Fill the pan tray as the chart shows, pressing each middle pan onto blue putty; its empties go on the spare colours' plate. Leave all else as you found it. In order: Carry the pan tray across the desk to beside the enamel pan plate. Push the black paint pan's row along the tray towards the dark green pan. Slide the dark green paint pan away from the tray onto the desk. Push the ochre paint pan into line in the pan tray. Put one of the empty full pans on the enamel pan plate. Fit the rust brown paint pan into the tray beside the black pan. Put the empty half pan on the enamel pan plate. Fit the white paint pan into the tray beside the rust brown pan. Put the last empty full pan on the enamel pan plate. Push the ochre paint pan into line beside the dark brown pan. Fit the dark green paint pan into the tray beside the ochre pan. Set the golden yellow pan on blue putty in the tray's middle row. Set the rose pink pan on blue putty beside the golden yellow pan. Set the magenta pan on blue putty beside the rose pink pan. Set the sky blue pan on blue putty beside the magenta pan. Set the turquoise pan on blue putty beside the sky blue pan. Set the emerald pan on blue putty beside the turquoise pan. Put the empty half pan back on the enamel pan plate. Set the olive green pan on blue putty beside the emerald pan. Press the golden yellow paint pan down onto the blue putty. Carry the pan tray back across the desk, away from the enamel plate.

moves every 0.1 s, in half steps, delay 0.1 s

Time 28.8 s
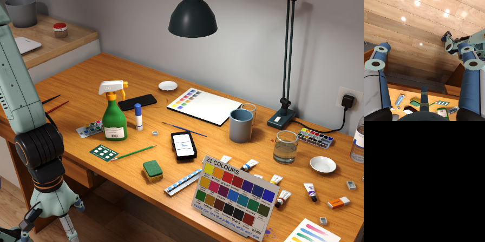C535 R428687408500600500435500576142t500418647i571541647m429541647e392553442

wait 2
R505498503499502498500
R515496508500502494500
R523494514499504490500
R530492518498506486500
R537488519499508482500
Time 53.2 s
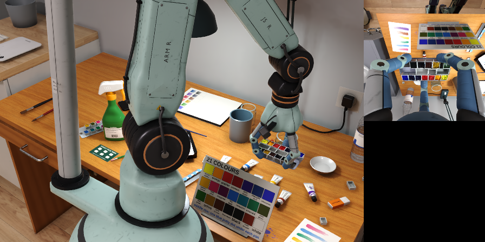C535 R555660444500600500459500591067t500461646i533518646m457524646e497534428

hold
B500502500
B500504500
B499506500
B498508500
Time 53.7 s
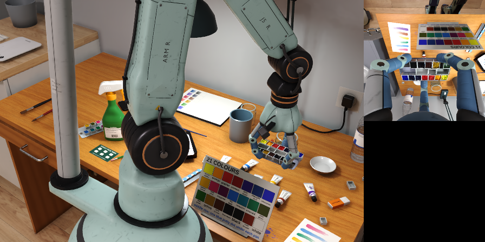C535 R554660444500600500459500591067t500461646i533518646m457524646e496534429

B498508500
B499506500
B499504500
hold
hold
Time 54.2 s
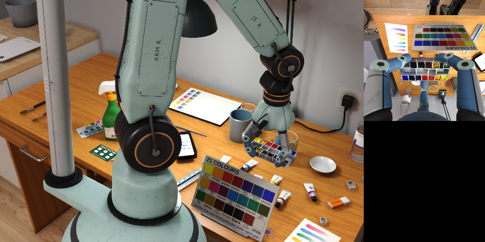C535 R551660445500600500459500591067t500461646i533518646m457524646e493534430

hold
B500501500
hold
B500502500
B499502500
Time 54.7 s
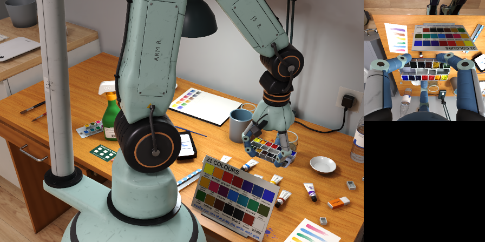C535 R550660445500600500459500591067t500461646i533518646m457524646e492534430

B499503501
B499503501
B500503500
B500503500
B499503500
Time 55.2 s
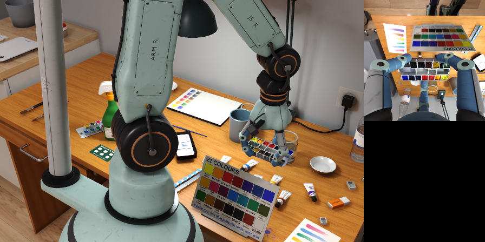C535 R549660446500600500459500591067t500461646i533518646m457524646e491534431

B499504500
B499504500
B499504500
B499504500
B499505500
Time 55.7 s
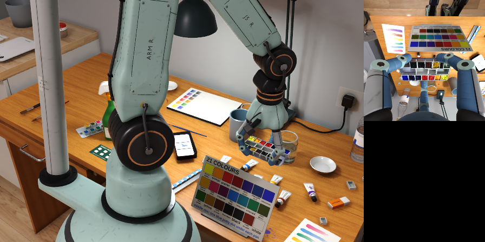C535 R547660447500600500459500591067t500461646i533518646m457524646e489534432

B499505500
B499505500
B499505500
B499505500
B499505500
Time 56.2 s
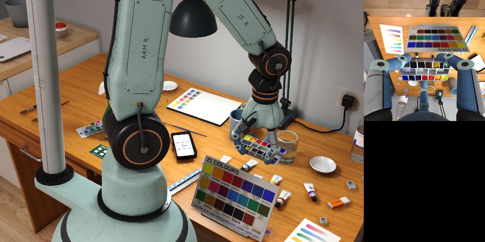C535 R544660448500600500459500591067t500461646i533518646m457524646e486534433

B499505500
B499505500
B499506500
B499506500
B499505500
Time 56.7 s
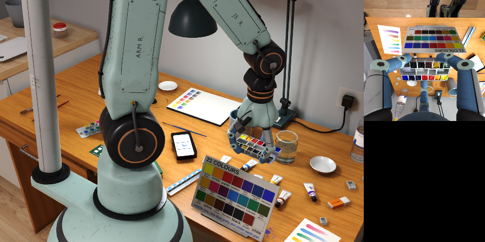C535 R542660449500600500459500591067t500461646i533518646m457524646e484534434

B499505500
B499505501
B499505501
B499505500
B499504500
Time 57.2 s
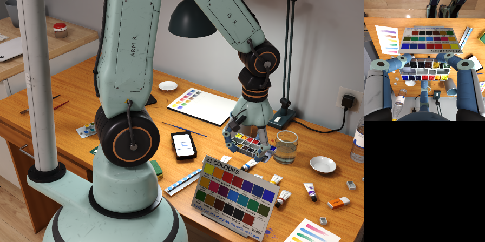C535 R539660450500600500459500591067t500461646i533518646m457524646e481534435

B499504500
B499504500
B499504500
B499504500
B499503500
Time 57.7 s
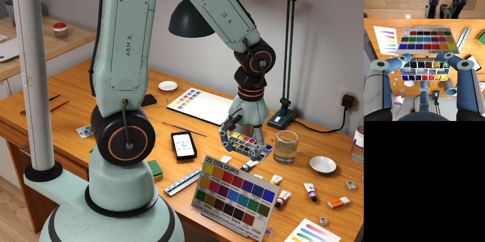C535 R537660451500600500459500591067t500461646i533518646m457524646e479534436

B499503500
B499503500
B500503500
hold
B500502500
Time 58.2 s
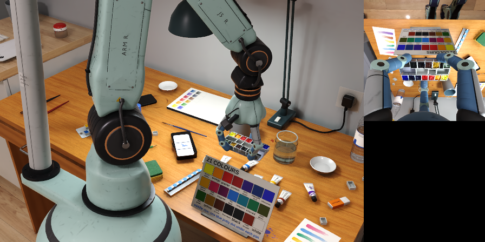C535 R535660452500600500459500591067t500461646i533518646m457524646e477534437

hold
hold
B499501500
hold
hold
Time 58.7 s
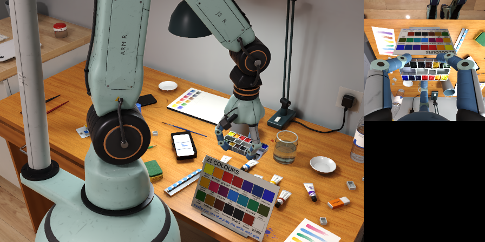C535 R535660452500600500459500591067t500461646i533518646m457524646e477534437

B500502500
B499505500
B498507500
B498508500
B499508500
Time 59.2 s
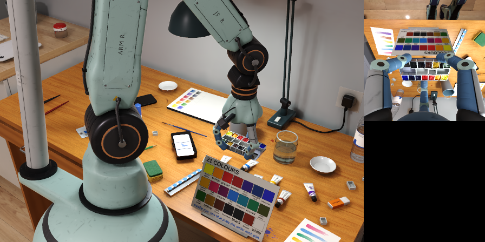C535 R533660453500600500459500591067t500461646i533518646m457524646e475534437

B499507500
B499505500
hold
hold
B500500501
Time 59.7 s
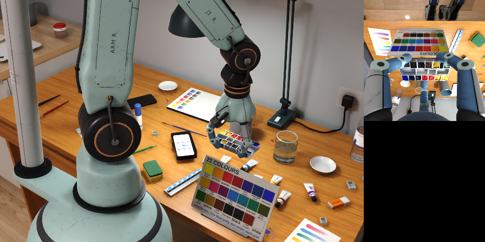C535 R529660454500600500459500591067t500461646i533518646m457524646e472534439

hold
B500502500
hold
B499502500
B499502500
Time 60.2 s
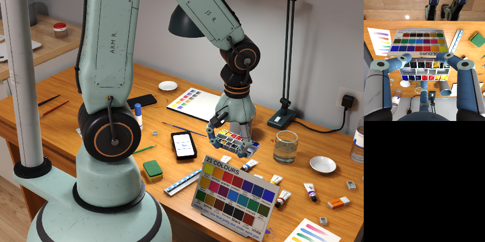C535 R529660455500600500459500591067t500461646i533518646m457524646e471534439

B499503500
B499503500
B499503500
B500503500
B500504500
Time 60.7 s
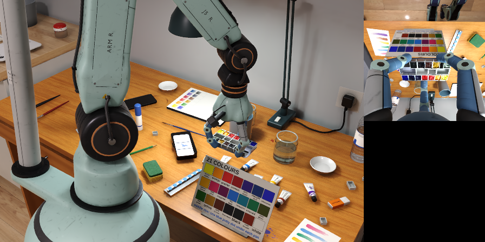C535 R528660455500600500459500591067t500461646i533518646m457524646e470534439

B499504500
B499504500
B499504500
B499505500
B499505500
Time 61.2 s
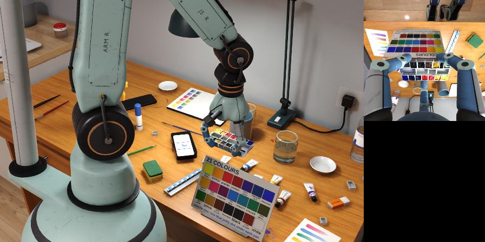C535 R526660456500600500459500591067t500461646i533518646m457524646e468534440

B499505500
B499505500
B499505500
B499505500
B499505501
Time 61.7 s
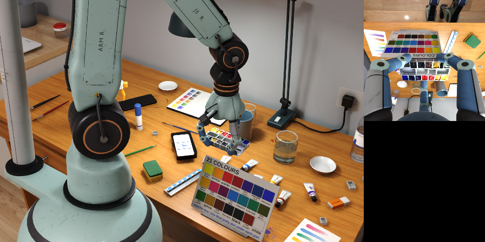C535 R523660457500600500459500591067t500461646i533518646m457524646e465534441

B499505501
B499505500
B499505500
B498506500
B498506500
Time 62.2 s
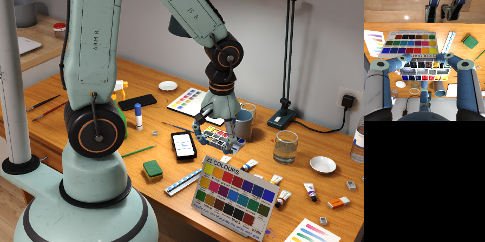C535 R520660458500600500459500591067t500461646i533518646m457524646e463534443

B499505500
B499504500
B499504500
B499505500
B499505500
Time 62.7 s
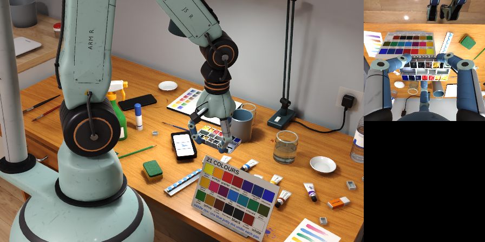C535 R518660459500600500459500591067t500461646i533518646m457524646e460534444

B499504500
B499504500
B500504500
B500504500
B499503500
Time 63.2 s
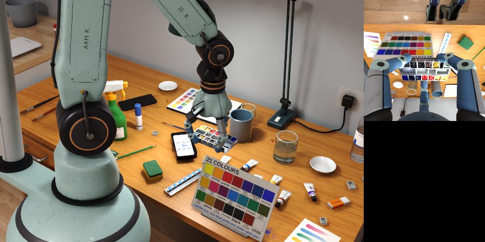C535 R516660460500600500459500591067t500461646i533518646m457524646e458534445

B499503500
hold
B500502500
B499502500
B499502500
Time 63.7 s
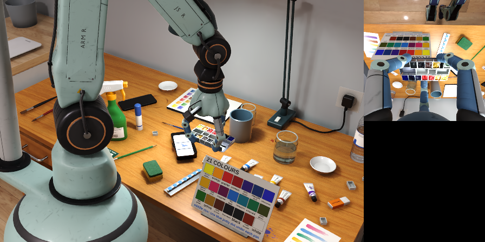C535 R514660461500600500459500591067t500461646i533518646m457524646e456534445

hold
B500501500
hold
hold
B500501500
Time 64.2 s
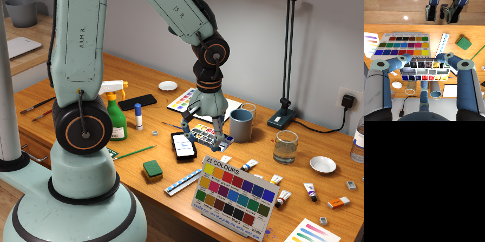C535 R514660461500600500459500591067t500461646i533518646m457524646e456534445

B499504500
B499506501
B498508501
B498509500
B498509500
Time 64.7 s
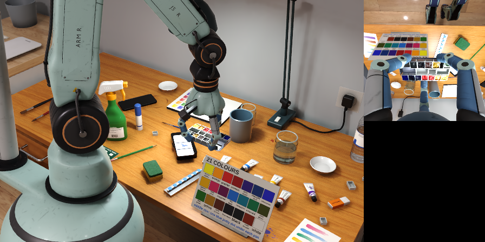C535 R511660462500600500459500591067t500461646i533518646m457524646e453534446

B499507500
B499506500
hold
hold
hold
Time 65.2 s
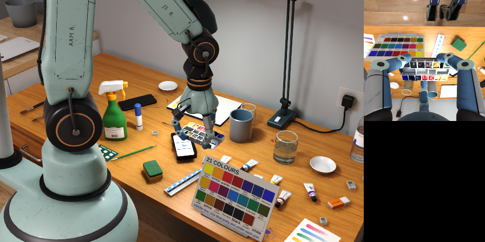C535 R508660464500600500459500591067t500461646i533518646m457524646e450534448

B500501500
hold
B499502500
hold
B500502500
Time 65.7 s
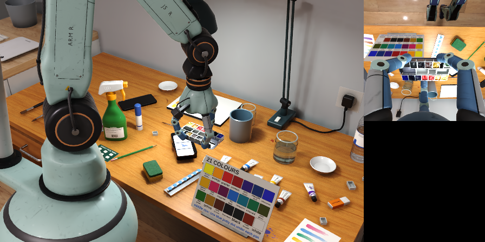C535 R507660464500600500459500591067t500461646i533518646m457524646e450534448

B500502500
B499503500
B499503500
B499503500
B499504500
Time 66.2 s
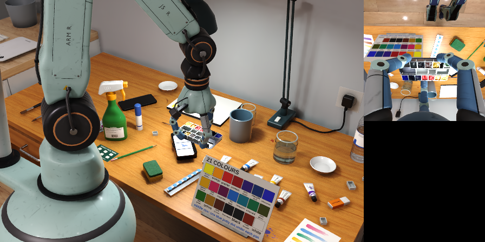C535 R506660464500600500459500591067t500461646i533518646m457524646e448534448

Rm516492497 B499504500
B500504500
B499504500
B499504500
B499505500
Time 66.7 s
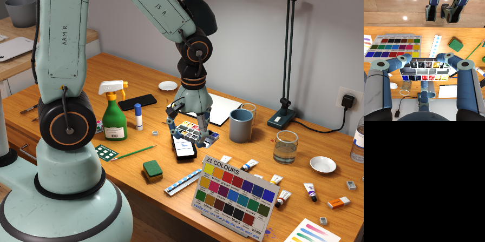C535 R504660465500600500459500591067t500461646i533518646m458524646e446534449

B499505500
B499505501
B499505501
B499505500
B499505500
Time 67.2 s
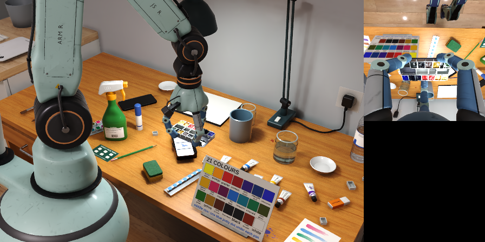C535 R502660466500600500458500591067t500461646i533518646m458524646e444534450

B499505500
B499505500
B499505500
B499506500
B499506500
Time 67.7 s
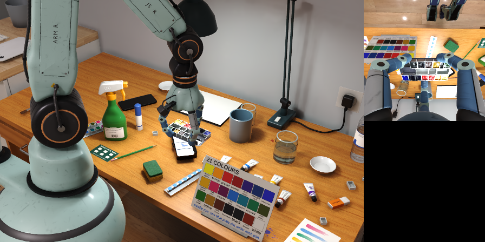C535 R499660467500600500458500591067t500461646i533518646m458524646e441534451

B499505500
B499505500
B499505500
Rm515490497 B499504500
B499504500
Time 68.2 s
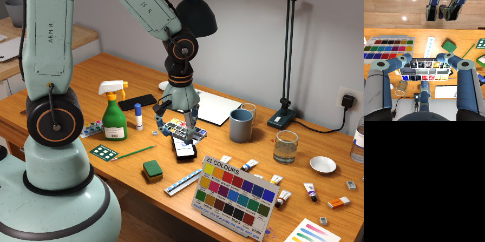C535 R496660468500600500458500591067t500461646i533518646m458524646e438534453

B499504500
B499504500
B499504500
B499504500
B499504500
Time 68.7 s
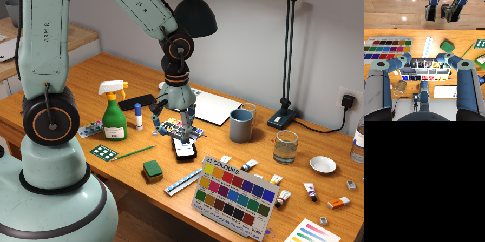C535 R494660469500600500458500591067t500461646i533518646m457524646e436534453

B499503500
B499503500
hold
B500502501
B500502501
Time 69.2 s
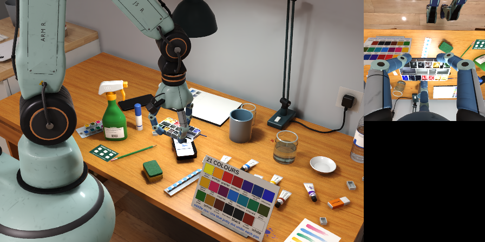C535 R492660470500600500458500591067t500461646i533518646m457524646e435534454

hold
B500501499
hold
hold
B499501501
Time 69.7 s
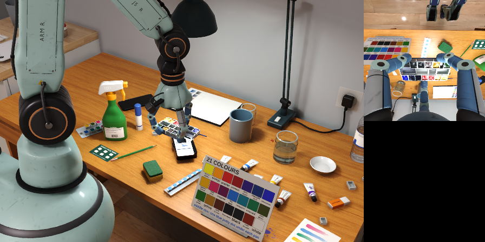C535 R492660470500600500458500591067t500461646i533518646m457524646e434534454

B499503501
B499505500
B499507500
B498508500
B498508500
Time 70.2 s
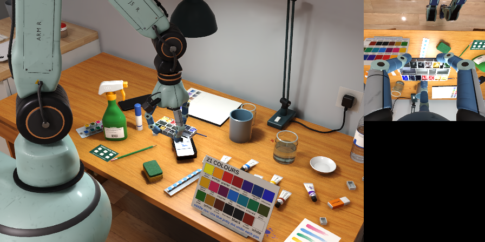C535 R489660471500600500458500591067t500461646i533518646m457524646e432534455

B498507500
B499505500
B500503500
hold
hold
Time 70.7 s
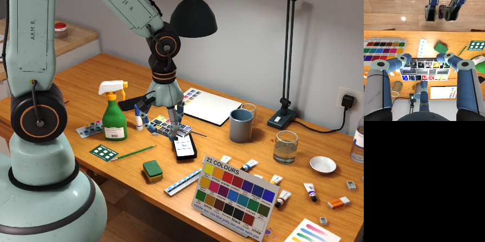C535 R487660472500600500458500591067t500461646i533518646m457524646e429534456

hold
B499501500
B499502500
B500502500
B500502500
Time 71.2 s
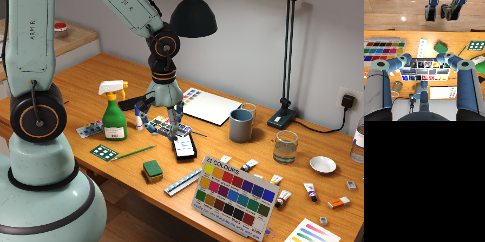C535 R486660472500600500458500591067t500461646i533518646m457524646e428534456

B499503500
B499503500
B499503500
B500503500
B500504500
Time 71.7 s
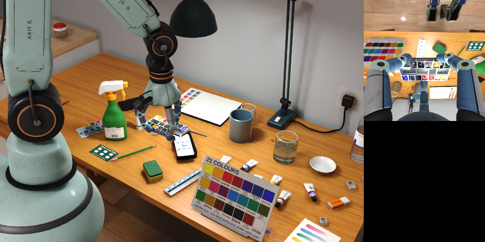C535 R485660473500600500458500591067t500461646i533518646m457524646e427534457

B499504500
B499504500
B499504500
B499505500
B499505500
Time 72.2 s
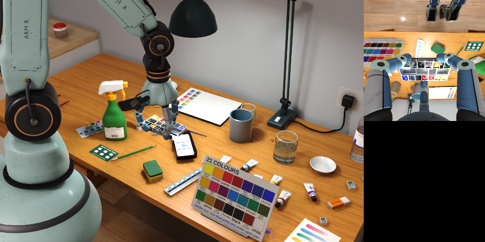C535 R483660474500600500458500591067t500461646i533518646m457524646e425534458

B499505501
B499505501
B499505500
B499505500
B499505500
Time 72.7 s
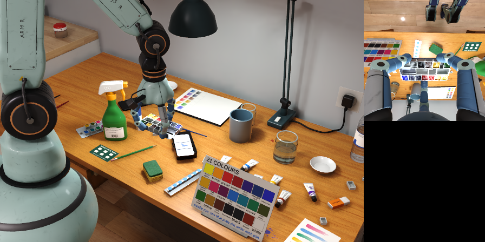C535 R480660475500600500458500591067t500461646i533518646m457524646e422534459

B499505500
B499505500
B498505500
B498505500
B499505500
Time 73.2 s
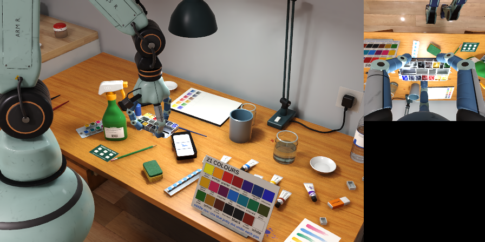C535 R477660476500600500458500591067t500461646i533518646m457524646e420534460

B499505500
B499505500
B499505500
B499505500
B499505500
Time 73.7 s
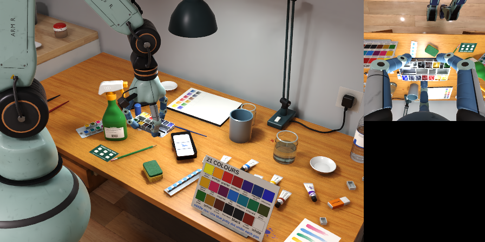C535 R475660477500600500458500591067t500461646i533518646m457524646e417534461

B499504500
B499504500
B499504500
B500504500
B500503500
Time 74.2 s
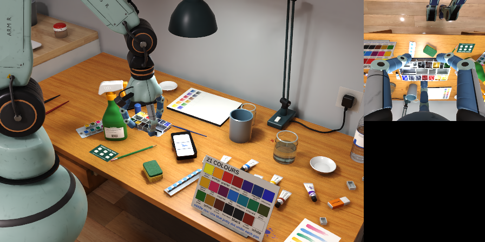C535 R472660478500600500458500591067t500461646i533518646m457524646e415534462

B499503501
B499502501
B499502500
B500502499
B500502500
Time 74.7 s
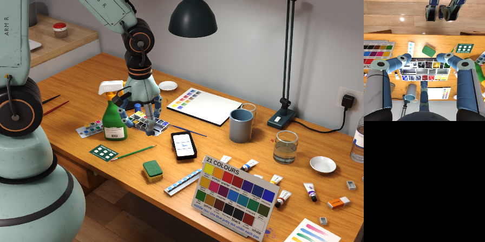C535 R471660479500600500458500591067t500461646i533518646m457524646e413534463

hold
B500501500
hold
hold
B499501500
